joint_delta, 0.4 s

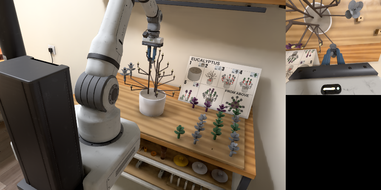R joints -6 30 90 0 60 5, 628 58 1132, 0 0 -100, -1 100 0, 19. Torso joints 613. Base. Camera -368 -353 1466, 80 36 -48, 44 -90 5

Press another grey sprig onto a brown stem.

R500504501500496500481 B500500500
